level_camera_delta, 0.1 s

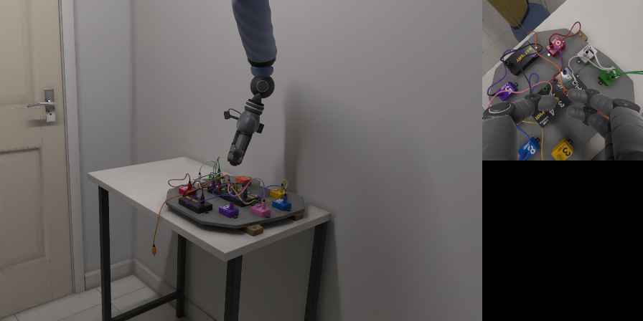R -2 379 1331, -29 95 -6, 4 8 100, 16, tips 0 -21 160, 15 17 160, -15 18 160. Base. Camera 1335, 2 27 96, 100 -6 0

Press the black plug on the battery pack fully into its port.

R499475497514463498497t500502499i500501500m500501500 B500500500
